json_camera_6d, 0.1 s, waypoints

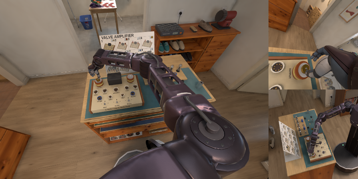R -257 -90 678, 0 61 80, -86 -41 31, 37, tips 13 15 105, 20 64 105, 6 65 106, -8 33 56, -18 33 50. Base. Head -35 53. Camera 614, 0 -61 -80
{"arm": {"position": [-0.257, -0.090, 0.678], "rotation": [-0.510, 0.685, -0.520, -0.860, -0.406, 0.309], "gripper": 0.037, "thumb": [0.013, 0.015, 0.105], "index": [0.020, 0.064, 0.105], "middle": [0.006, 0.065, 0.106], "ring": [-0.008, 0.033, 0.056], "little": [-0.018, 0.033, 0.050]}, "base": [0.000, 0.000, 0.000], "head": [-0.603, 0.917]}

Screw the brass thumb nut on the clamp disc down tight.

{"arm": {"position": [-0.254, -0.089, 0.677], "rotation": [-0.435, 0.716, -0.546, -0.900, -0.346, 0.264], "gripper": 0.036, "thumb": [0.013, 0.017, 0.104], "index": [0.020, 0.063, 0.105], "middle": [0.006, 0.064, 0.106], "ring": [-0.009, 0.034, 0.056], "little": [-0.018, 0.033, 0.050]}, "base": [0.000, 0.000, 0.000], "head": [-0.596, 0.916]}
